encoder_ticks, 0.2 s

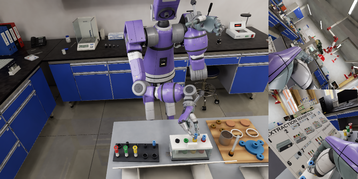R joints 49 6 -56 86 -28 -90 143, 584 -26 996, 79 22 -58, 26 -96 0, 3, tips 15 34 124, 16 59 125, 7 45 62, -10 43 56. L joints 68 -11 -21 133 -11 -97 100, 456 4 1468, 68 -73 7, -73 -68 -4, 96, tips 15 12 123, 21 -106 124, 4 -106 125, -13 -107 122. Torso joints 522. Base. Camera 1079 -380 1670, -81 13 -58, 20 98 -7
2606,2114,1411,3024,1735,1019,3678,3,15,34,124,16,59,125,7,45,62,-10,43,56,2824,1922,1808,3564,1919,943,3190,96,15,12,123,21,-106,124,4,-106,125,-13,-107,122,522,0,0,2048

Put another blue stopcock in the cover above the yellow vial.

2601,2113,1409,3013,1730,1030,3687,0,16,44,121,17,48,121,7,45,62,-10,43,56,2824,1922,1808,3564,1920,943,3190,96,15,12,123,21,-106,124,4,-106,125,-13,-107,122,522,0,0,2048
